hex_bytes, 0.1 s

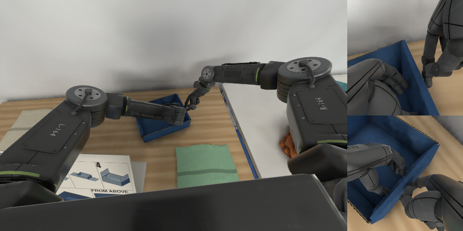R 97 557 387, -3 72 -69, -52 58 62, 0, tips 28 66 79, 20 90 103, 5 34 54, -9 31 50, -18 32 46. L 32 599 398, 34 93 15, 49 -4 -87, 37, tips 9 -15 105, 17 -65 105, 3 -64 105, -10 -64 102, -23 -66 92. Base. Head -6 57. Camera 648, 0 84 54, 100 0 0

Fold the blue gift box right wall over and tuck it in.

800800800800800800FFF8008008008008008008008008008008008008008008008008008008008008008D9800800800800800800800800800800800800800800800800800800800800
